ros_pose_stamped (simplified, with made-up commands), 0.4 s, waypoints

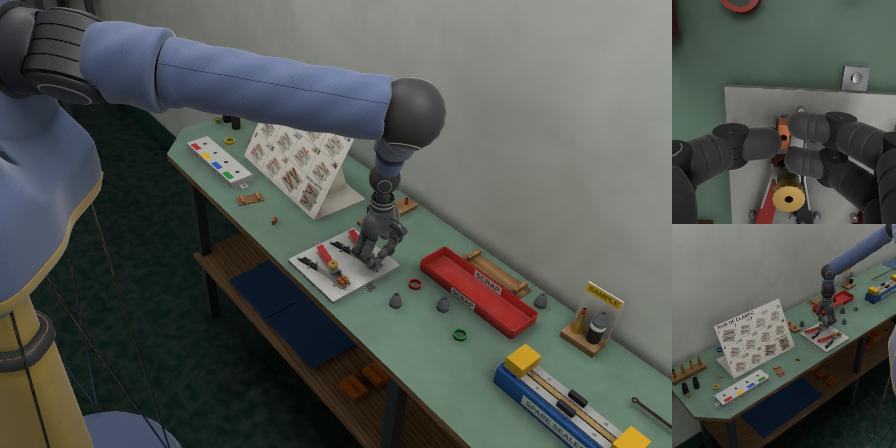R 455 -736 34, -1 0 -100, -76 65 1, 3, tips 0 -13 158, 15 12 160, -15 12 160. Base. Camera -801 -862 1163, 77 15 -63, 21 -98 2
pose: {position: {x: 0.4550, y: -0.7361, z: 0.0344}, orientation: {x: 0.418, y: -0.908, z: -0.001, w: 0.005}}
gripper: {position: 0.0026}
thumb: {thumb_x: 0.0000, thumb_y: -0.0134, thumb_z: 0.1584}
index: {index_x: 0.0152, index_y: 0.0118, index_z: 0.1597}
middle: {middle_x: -0.0152, middle_y: 0.0116, middle_z: 0.1601}
base: {forward: 0.0000, left: 0.0000, turn_left: 0.000}

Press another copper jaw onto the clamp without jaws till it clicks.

pose: {position: {x: 0.4551, y: -0.7357, z: 0.0284}, orientation: {x: 0.419, y: -0.908, z: -0.005, w: 0.004}}
gripper: {position: 0.0009}
thumb: {thumb_x: 0.0000, thumb_y: -0.0004, thumb_z: 0.1504}
index: {index_x: 0.0152, index_y: 0.0008, index_z: 0.1537}
middle: {middle_x: -0.0152, middle_y: -0.0004, middle_z: 0.1531}
base: {forward: 0.0000, left: 0.0000, turn_left: -0.001}
